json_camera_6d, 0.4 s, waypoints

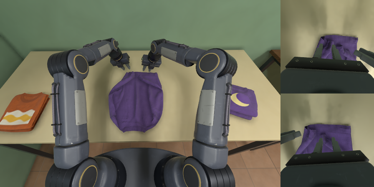R 44 -162 832, -24 33 91, 97 8 22, 30. L -96 -176 855, 30 34 89, 95 -11 -28, 30. Base. Head 0 54. Camera 680, 0 -58 -81
{"right": {"position": [0.044, -0.162, 0.832], "rotation": [-0.004, -0.940, 0.341, 0.972, 0.077, 0.223], "gripper": 0.030}, "left": {"position": [-0.096, -0.176, 0.855], "rotation": [-0.003, -0.935, 0.355, 0.952, -0.111, -0.284], "gripper": 0.030}, "base": [0.000, 0.000, 0.000], "head": [-0.002, 0.948]}

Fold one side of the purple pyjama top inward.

{"right": {"position": [0.035, -0.159, 0.810], "rotation": [-0.003, -0.956, 0.294, 0.997, 0.021, 0.080], "gripper": 0.030}, "left": {"position": [-0.179, -0.077, 0.754], "rotation": [-0.005, -0.920, 0.392, 0.996, -0.040, -0.081], "gripper": 0.030}, "base": [0.000, 0.000, 0.000], "head": [-0.002, 0.948]}
